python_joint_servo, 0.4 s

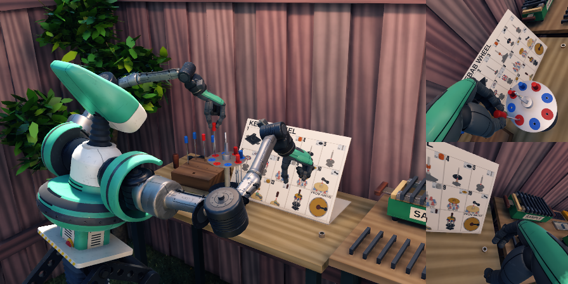R joints 111 84 -80 108 -103 75 -132, 541 -393 241, 5 16 -99, 94 -34 0, 45, tips 15 17 124, 24 76 125, 7 77 125, -10 40 66, -21 39 60. L joints 138 25 -98 87 102 -73 42, 547 -10 336, -9 1 -100, -92 38 9, 8, tips 13 -33 125, 21 -56 126, 4 -55 125, -10 -40 66, -21 -39 60. Torso joints 168. Base. Camera -529 -1230 888, 61 70 -36, 74 -67 -5
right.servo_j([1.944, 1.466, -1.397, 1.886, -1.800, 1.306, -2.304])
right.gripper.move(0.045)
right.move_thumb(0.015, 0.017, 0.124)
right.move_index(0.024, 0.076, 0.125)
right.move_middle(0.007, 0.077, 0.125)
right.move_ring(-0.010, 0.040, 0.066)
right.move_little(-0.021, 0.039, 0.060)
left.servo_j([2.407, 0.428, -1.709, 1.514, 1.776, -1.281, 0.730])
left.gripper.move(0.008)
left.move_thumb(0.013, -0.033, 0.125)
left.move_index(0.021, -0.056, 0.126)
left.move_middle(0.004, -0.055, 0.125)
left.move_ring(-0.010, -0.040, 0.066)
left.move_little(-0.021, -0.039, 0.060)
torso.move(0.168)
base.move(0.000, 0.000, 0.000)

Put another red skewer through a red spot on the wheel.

right.servo_j([1.945, 1.466, -1.396, 1.887, -1.799, 1.307, -2.304])
right.move_thumb(0.015, 0.016, 0.124)
right.move_index(0.024, 0.076, 0.126)
left.servo_j([2.342, 0.473, -1.788, 1.658, 1.668, -1.153, 0.831])
left.gripper.move(0.000)
left.move_thumb(0.014, -0.042, 0.123)
left.move_index(0.020, -0.051, 0.124)
left.move_middle(0.004, -0.050, 0.122)
left.move_ring(-0.009, -0.040, 0.066)
